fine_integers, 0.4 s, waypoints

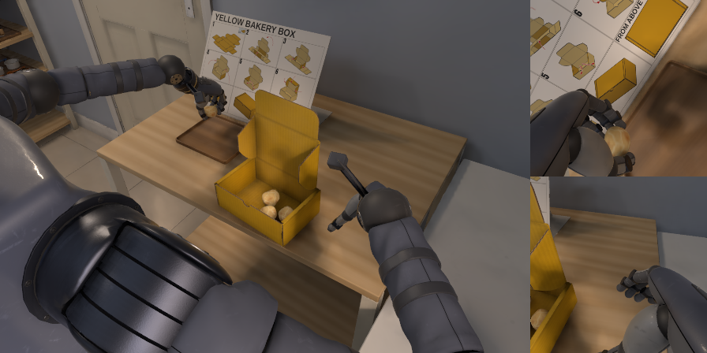R 512 -216 910, 7 53 -85, 99 -17 -2, 84, tips 14 -2 124, 21 96 125, 4 96 125, -12 97 122, -27 97 106. L 723 323 847, 10 21 -97, -96 29 -4, 31, tips 15 -24 124, 21 -69 125, 4 -72 126, -12 -65 122, -28 -68 109. Base. Camera -24 -417 1500, 60 45 -66, 56 -82 -5
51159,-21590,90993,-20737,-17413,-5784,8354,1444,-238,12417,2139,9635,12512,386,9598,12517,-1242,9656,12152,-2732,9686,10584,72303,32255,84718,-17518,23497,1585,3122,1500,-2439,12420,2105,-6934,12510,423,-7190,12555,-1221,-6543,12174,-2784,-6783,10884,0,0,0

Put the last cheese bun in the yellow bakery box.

51137,-21603,91039,-20741,-17416,-5791,8351,1450,-227,12420,2122,9692,12500,390,9617,12518,-1238,9675,12150,-2731,9614,10628,66691,28837,89536,-17609,23416,1603,2055,1501,-3086,12250,2104,-6424,12410,423,-6696,12450,-1223,-6388,12175,-2785,-6602,10883,-4,0,2
